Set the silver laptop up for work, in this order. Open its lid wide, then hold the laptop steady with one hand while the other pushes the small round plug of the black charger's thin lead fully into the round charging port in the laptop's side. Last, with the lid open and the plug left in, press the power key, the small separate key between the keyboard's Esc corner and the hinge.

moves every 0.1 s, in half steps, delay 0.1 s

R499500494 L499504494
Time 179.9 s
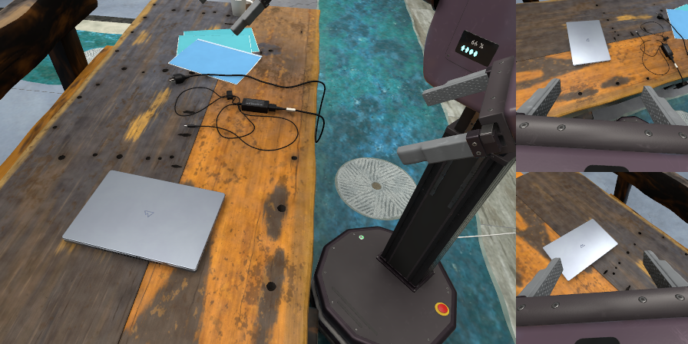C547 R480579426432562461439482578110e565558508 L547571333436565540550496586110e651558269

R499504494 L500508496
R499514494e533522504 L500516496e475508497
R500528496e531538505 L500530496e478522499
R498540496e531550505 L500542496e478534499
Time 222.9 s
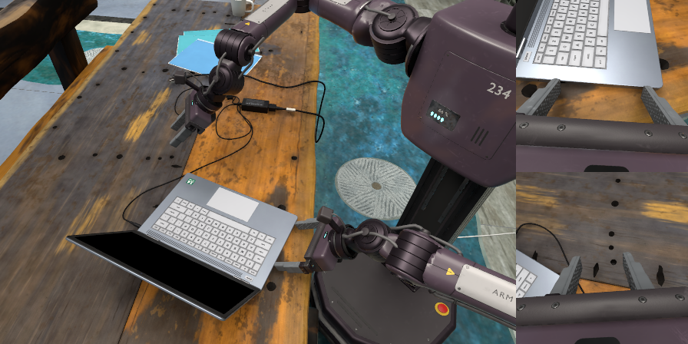C547 R446660427433574492488500599055e530591493 L519680358431564534545500589110e625629281

hold
hold
L490504501500498500500
L479504506
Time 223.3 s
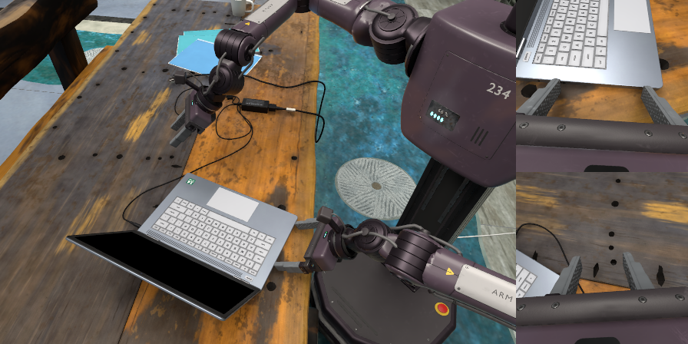C547 R446660427433574492488500599055e531591493 L519680358431564534544500590110e625629282

L463504510502496500500
L449504512500492500500
L440504517500490500500
L438504517500490500500
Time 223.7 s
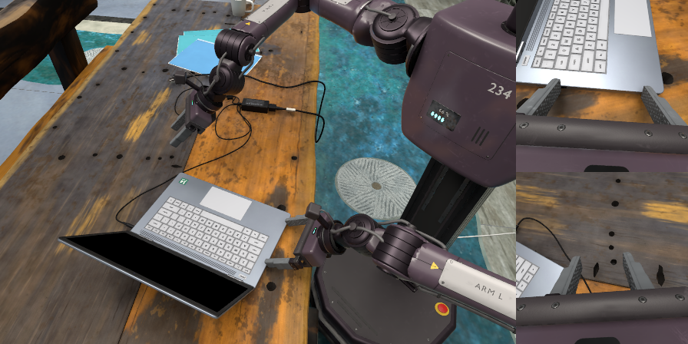C547 R447660427433574492488500599055e530591493 L511680361430564531541500591110e616631287

L437504515500492500500
R500502496 L437504515500492500500
L440504517500492500500
L440504517500492500500
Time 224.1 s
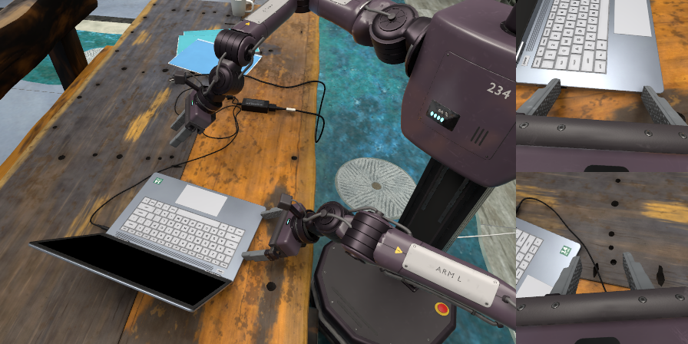C547 R446660427433574492488500599055e531591493 L497680365428564527535500594110e604632295

L440504517500492500500
L440504517500490500500
L447504516500492500500
L457504511500494500500
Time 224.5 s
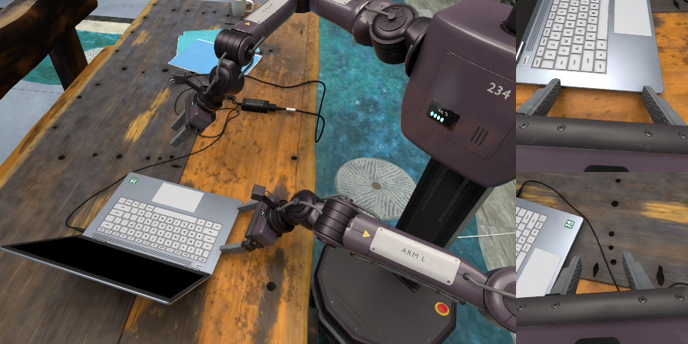C547 R446660427433574492488500599055e531591493 L484680370427565522528500596110e594631305

L476504505
L492504499
L498504498502500502500
hold
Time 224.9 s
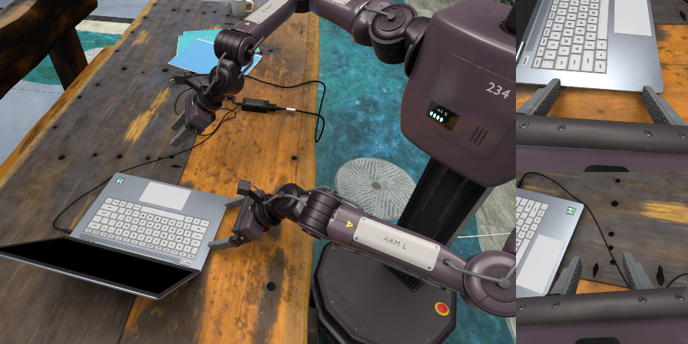C547 R446660427433574492488500599055e531591493 L479680371426564520527500596110e592631307

hold
L506498495500500500460
L513490490500500500460
L512480481502500500460
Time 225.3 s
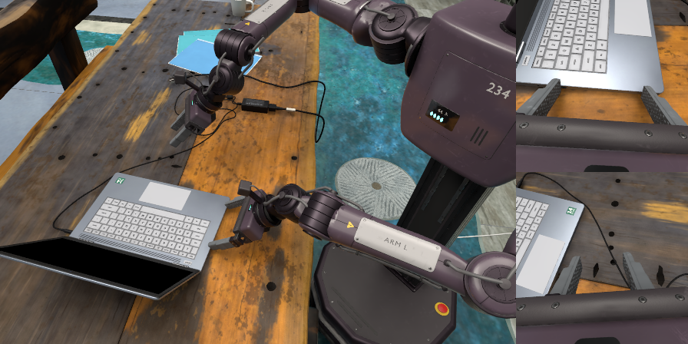C547 R446660427433574492488500599055e531591493 L480679371426564520526500597110e593631305

L504474467
L495478458505494493500
R500502496 L487486457509486489460
L477494458511482489460
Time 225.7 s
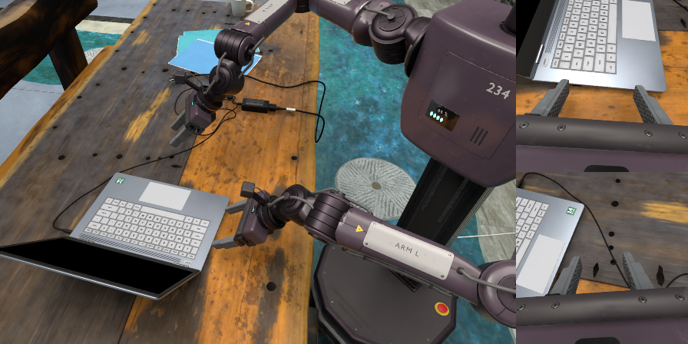C547 R446660427433574492488500599055e531591493 L481674364427566519523497597073e594629303

L471500459511482489460
L469502461511482489460
L468502463511482489460
L466502466509484491460
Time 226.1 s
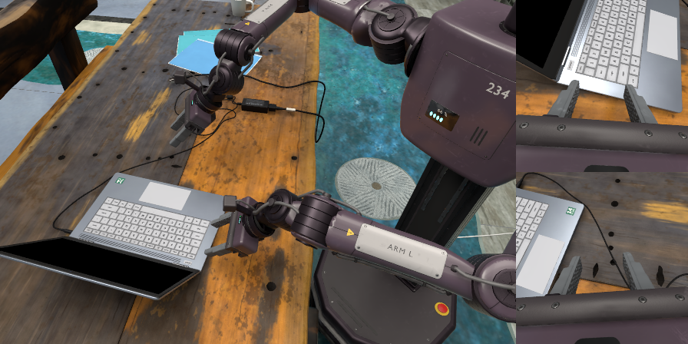C547 R446660427433574492488500599055e531591493 L474673356431570515509487599046e590628307

L464502468507486491461
L462504468507488493500
L463506472505488493500
L470516481504490496500
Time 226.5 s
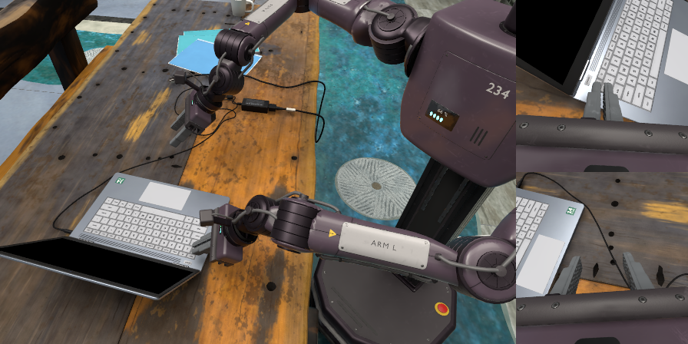C547 R446660427433574492488500599055e531591493 L466674349434574512497481598000e584623313

L479522492
L489516495
L498506496500500500500
hold
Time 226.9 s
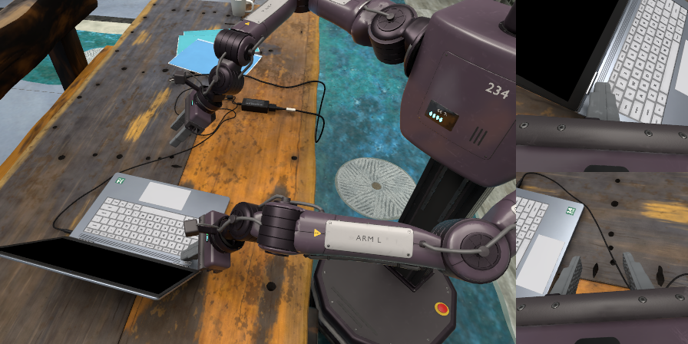C547 R446660427433574492488500599055e531591493 L462676348434575511494480598000e581622317

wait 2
L500504498
L500506498
L500512498
L500516498
L500516498
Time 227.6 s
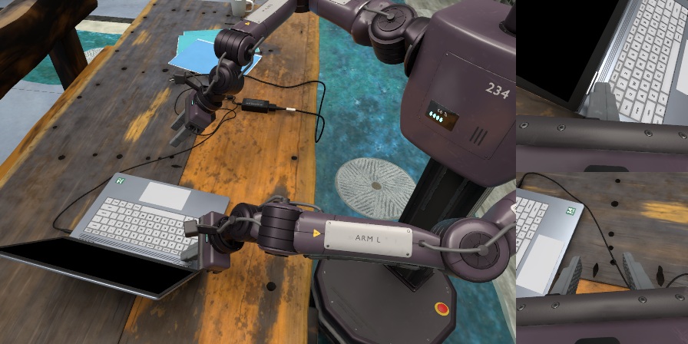C547 R446660427433574492488500599055e531591493 L462678348435575511494480598000e581622317

L500512498
hold
hold
hold
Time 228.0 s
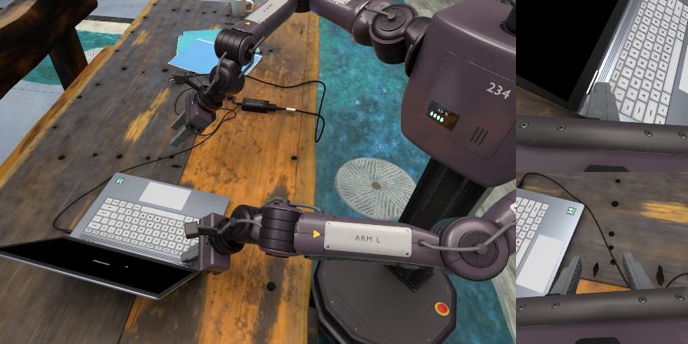C547 R446660427433574492488500599055e531591493 L462678348434574511494480598000e581622317

L504488502
L511464507500500498521
L530446517
L552446528502500500540
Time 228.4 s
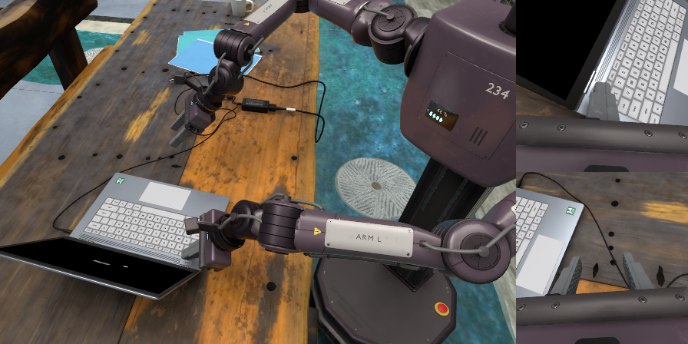C547 R446660427433574492488500599055e531591493 L465671350435575510494481598000e583622314

L562450533502500500540e518520484
L564452535500500500540
L554462530500500500540
L537472520
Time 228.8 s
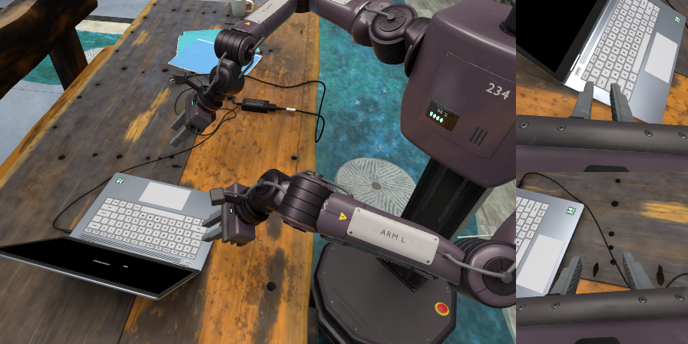C547 R446660427433574492488500599055e531591493 L477661357434574511494481598037e588626308

L519488510
hold
hold
hold
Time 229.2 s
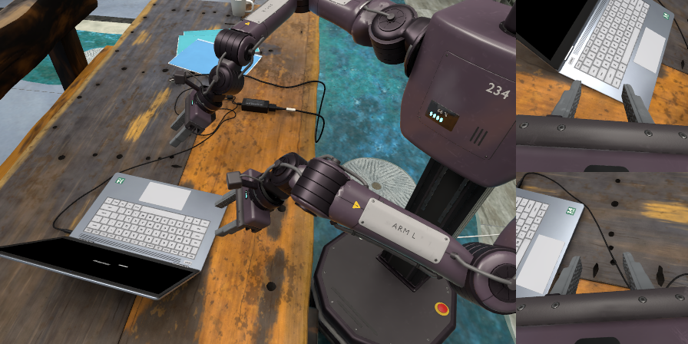C547 R446660427433574492488500599055e531591493 L481658360434575511494481598055e588627308

hold
hold
hold
hold
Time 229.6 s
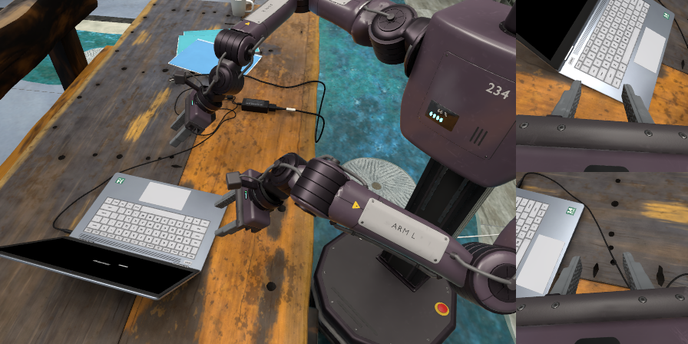C547 R446660427433574492488500599055e531591493 L481658360434575511494481598055e588627308

hold
hold
hold
hold
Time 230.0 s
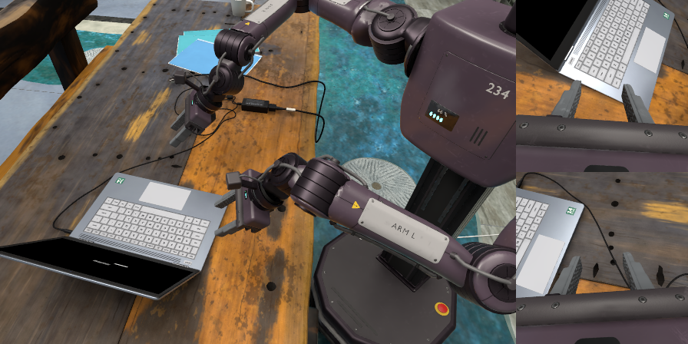C547 R446660427433574492488500599055e531591493 L481658360434575511494481598055e588627308

hold
hold
hold
hold
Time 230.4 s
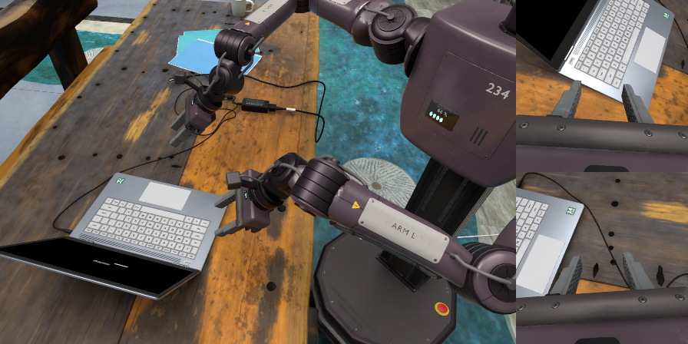C547 R446660427433574492488500599055e531591493 L481658360434575511494481598055e588627308

hold
hold
hold
hold
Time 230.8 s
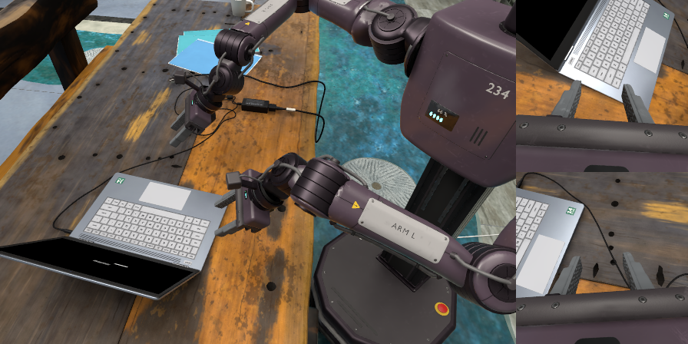C547 R446660427433574492488500599055e531591493 L481658360434575511494481598055e588627308

done
